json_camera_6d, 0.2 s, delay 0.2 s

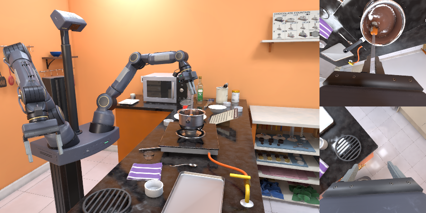R -404 173 835, 27 96 -12, -80 15 -59, 88. L 193 -82 1360, 29 95 -10, 75 -16 64, 12. Base. Camera 1430, -1 -97 -24
{"right": {"position": [-0.404, 0.173, 0.835], "rotation": [0.543, -0.247, -0.803, -0.797, 0.151, -0.585], "gripper": 0.088}, "left": {"position": [0.193, -0.082, 1.360], "rotation": [-0.592, 0.262, 0.762, 0.751, -0.163, 0.640], "gripper": 0.012}, "base": [0.000, 0.000, 0.000]}

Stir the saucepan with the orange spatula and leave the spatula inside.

{"right": {"position": [-0.405, 0.172, 0.835], "rotation": [0.543, -0.249, -0.802, -0.797, 0.151, -0.585], "gripper": 0.088}, "left": {"position": [0.238, -0.091, 1.393], "rotation": [-0.588, 0.273, 0.761, 0.751, -0.165, 0.639], "gripper": 0.000}, "base": [0.000, 0.000, 0.000]}
